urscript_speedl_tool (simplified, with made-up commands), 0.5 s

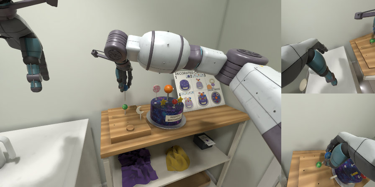R -93 180 589, -8 98 17, 26 -14 95, 30, tips 21 32 153, 30 82 154, 6 83 155. L -306 80 327, 0 100 0, 57 0 -82, 119, tips 21 14 152, 30 -130 154, 6 -130 154. Camera 402, 0 35 94, 100 0 0

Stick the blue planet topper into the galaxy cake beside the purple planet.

right: speedl(in_tool([-0.171, 0.103, -0.119, -0.03, 0.00, 0.10]), a=5)
right: rq_move(222)
right: set_thumb([0.000, 0.000, 0.000])
right: set_index([0.000, 0.000, 0.000])
right: set_middle([0.000, 0.000, 0.000])
left: speedl(in_tool([0.000, 0.000, 0.000, 0.00, 0.00, 0.00]), a=5)
left: rq_move(0)
left: set_thumb([0.000, 0.000, 0.000])
left: set_index([0.000, 0.000, 0.000])
left: set_middle([0.000, 0.000, 0.000])
